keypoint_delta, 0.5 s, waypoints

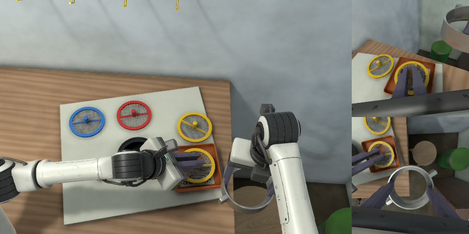R 202 825 336, 0 100 0, 97 0 -24, 96. L 91 918 442, 65 66 38, 50 0 -86, 12. Base. Camera 983, 3 84 53, 100 -4 0

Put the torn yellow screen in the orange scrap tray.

R499499500493501500509500499 L499516500517499472484499527 B500500500
